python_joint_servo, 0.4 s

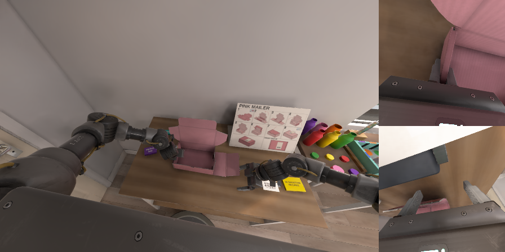R joints 51 51 -90 103 -42 -10 40, 400 -223 42, 3 47 -88, -100 4 -1, 99. L joints 62 26 -108 96 -42 -49 -36, 504 153 25, 43 -6 -90, -2 -100 6, 9. Torso joints 877. Base. Camera 125 12 768, 64 11 -76, 17 -99 0
right.servo_j([0.883, 0.882, -1.576, 1.803, -0.733, -0.176, 0.697])
right.gripper.move(0.099)
left.servo_j([1.083, 0.459, -1.881, 1.678, -0.725, -0.848, -0.634])
left.gripper.move(0.009)
torso.move(0.877)
base.move(0.000, 0.000, 0.000)

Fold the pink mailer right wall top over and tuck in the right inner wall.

right.servo_j([0.898, 0.862, -1.547, 1.922, -0.661, -0.214, 0.727])
right.gripper.move(0.100)
left.servo_j([1.076, 0.420, -1.879, 1.665, -0.782, -0.904, -0.605])
left.gripper.move(0.000)
